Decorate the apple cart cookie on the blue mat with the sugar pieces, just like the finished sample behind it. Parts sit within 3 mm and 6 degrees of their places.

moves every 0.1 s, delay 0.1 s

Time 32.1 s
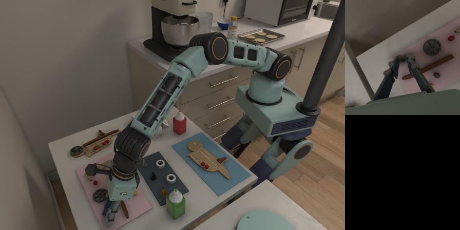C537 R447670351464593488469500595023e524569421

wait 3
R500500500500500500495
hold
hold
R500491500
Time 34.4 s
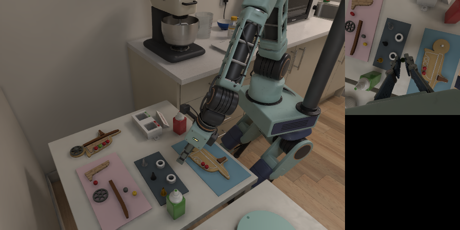C537 R508654396467593518550500587014e565524432

R531521524501508499500
R519521514501504499500
R508516506
R502509502
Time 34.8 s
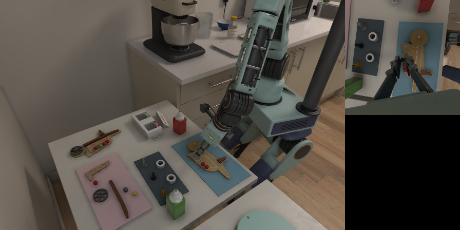C537 R522661406470593523562500579014e569523431

R500503500500500500500
hold
hold
R500504499
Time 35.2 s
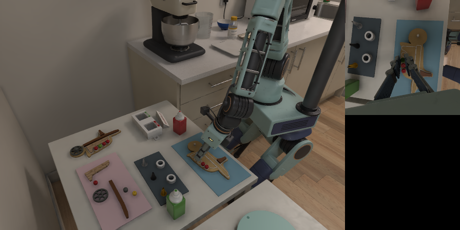C537 R522664406471593523562500578014e568524430

R500508499
R500509500
R500508500
R500507500
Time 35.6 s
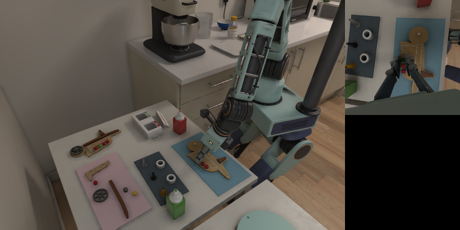C537 R522667406471593524562500578014e567526428

R500505500
hold
hold
R500500500500500500510
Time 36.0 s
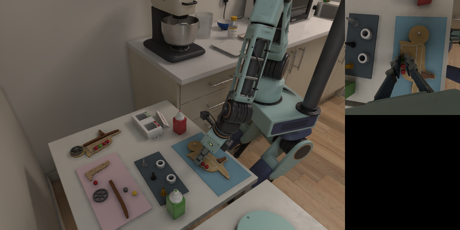C537 R522668406471593523562500578014e566527426

R500500500500500500505
hold
hold
R499496500
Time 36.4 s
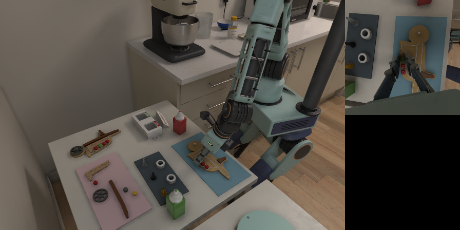C537 R522668406471593523562500578019e567527426

R499488500
R493480498500499500500
R481475494500498500500
R466476491500495500504
